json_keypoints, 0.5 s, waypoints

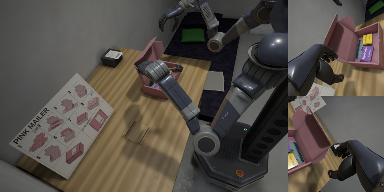R 554 -184 1050, 26 10 -96, 78 56 27, 52, tips 15 13 124, 21 80 125, 4 80 125, -12 81 122, -27 83 109. L 519 183 1002, 26 -10 -96, -57 79 -24, 52, tips 15 -13 125, 21 -80 126, 4 -80 125, -12 -81 121, -27 -83 109. Base. Camera 200 736 1613, 37 -54 -76, -90 -42 -14
{"right": {"points": [523.0, -195.7, 1164.8, 526.4, -203.9, 1039.9, 582.3, -163.4, 1059.4], "thumb": [15.2, 13.5, 124.4], "index": [21.1, 80.1, 125.1], "middle": [3.8, 80.3, 125.4], "ring": [-12.3, 81.2, 121.7], "little": [-27.1, 82.8, 109.3]}, "left": {"points": [487.3, 195.3, 1117.2, 498.3, 211.8, 993.5, 539.0, 155.1, 1010.5], "thumb": [14.9, -13.4, 124.6], "index": [20.9, -80.3, 125.7], "middle": [4.3, -80.2, 125.3], "ring": [-12.3, -80.7, 121.4], "little": [-27.3, -82.7, 109.4]}, "base": [0.0, 0.0, 0.000]}

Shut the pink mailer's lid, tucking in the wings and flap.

{"right": {"points": [525.2, -206.7, 1161.9, 531.0, -215.7, 1037.1, 584.2, -171.9, 1057.1], "index": [21.3, 80.9, 125.3], "middle": [3.6, 81.1, 125.5], "ring": [-12.3, 81.6, 121.8], "little": [-27.2, 83.4, 109.2]}, "left": {"points": [515.8, 210.3, 1144.3, 531.3, 219.8, 1020.3, 580.3, 172.8, 1043.7], "thumb": [14.9, -13.5, 124.6], "index": [20.9, -80.5, 125.7], "middle": [4.4, -80.1, 125.3], "ring": [-12.3, -80.5, 121.4], "little": [-27.6, -82.2, 108.7]}, "base": [-0.1, 0.2, 0.000]}
